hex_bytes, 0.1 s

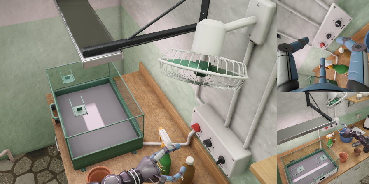R 125 827 597, 84 3 53, -3 100 -1, 84, tips 0 -50 147, 43 25 147, -44 25 147. Camera 1990, 0 66 75, 100 0 0

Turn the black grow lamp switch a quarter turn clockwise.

done
